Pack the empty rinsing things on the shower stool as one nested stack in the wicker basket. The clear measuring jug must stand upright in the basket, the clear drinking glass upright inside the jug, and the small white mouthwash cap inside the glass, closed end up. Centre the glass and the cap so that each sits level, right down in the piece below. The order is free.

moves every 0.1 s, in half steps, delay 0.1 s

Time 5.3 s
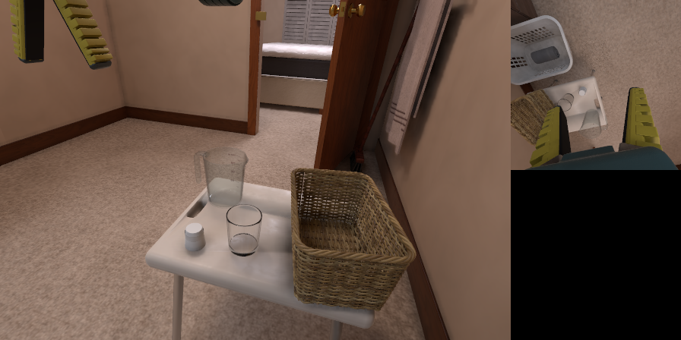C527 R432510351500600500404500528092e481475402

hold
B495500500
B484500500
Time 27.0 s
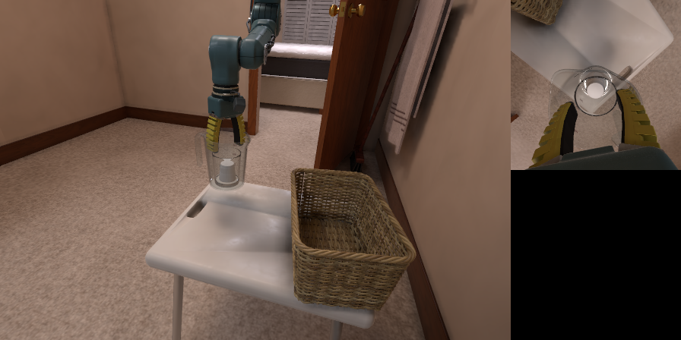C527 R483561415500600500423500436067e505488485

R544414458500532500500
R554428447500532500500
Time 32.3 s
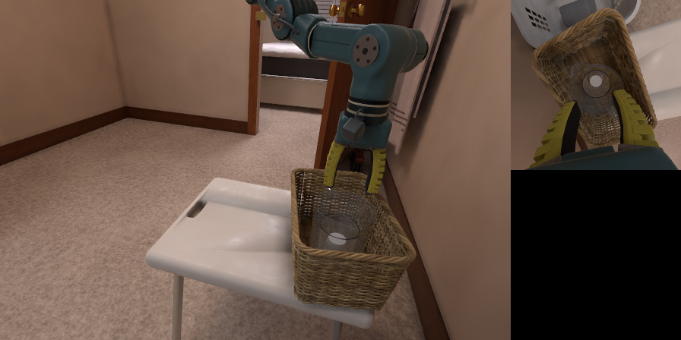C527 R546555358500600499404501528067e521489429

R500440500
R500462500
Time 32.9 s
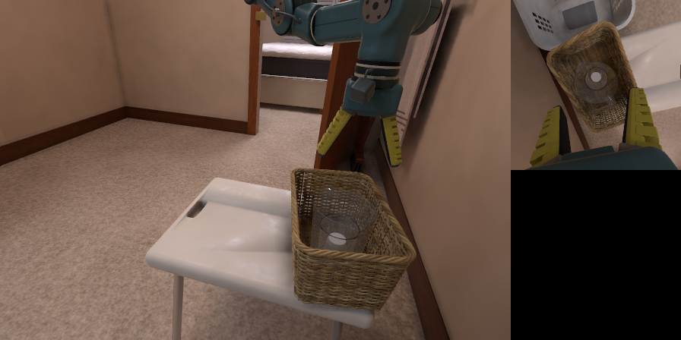C527 R546545358500600500404500528092e521487429

hold
hold
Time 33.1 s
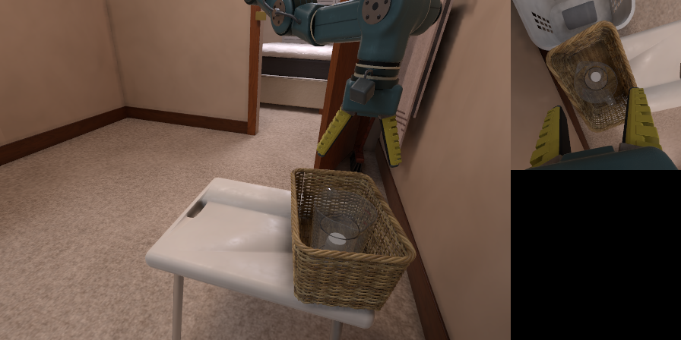C527 R546545358500600500404500528092e521487429

hold
hold
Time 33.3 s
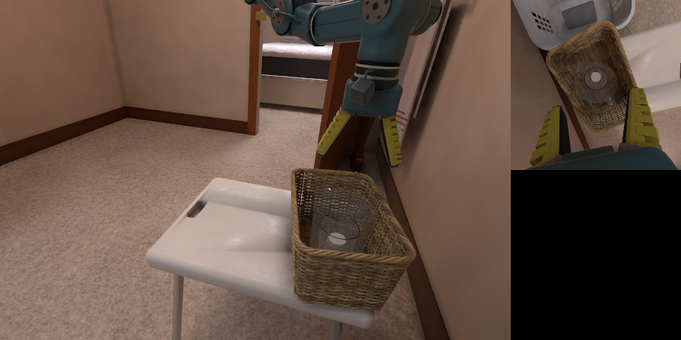C527 R546545358500600500404500528092e521487429

hold
hold
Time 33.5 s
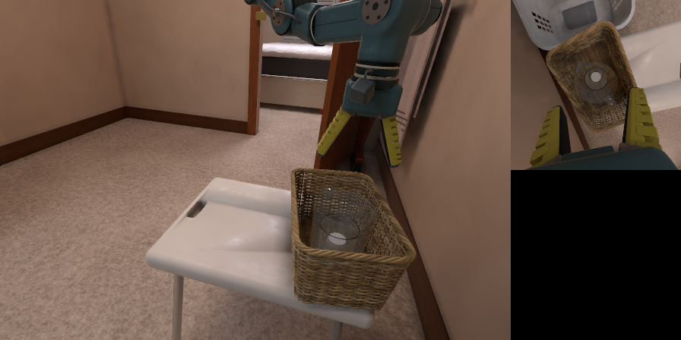C527 R546545358500600500404500528092e521487429

done
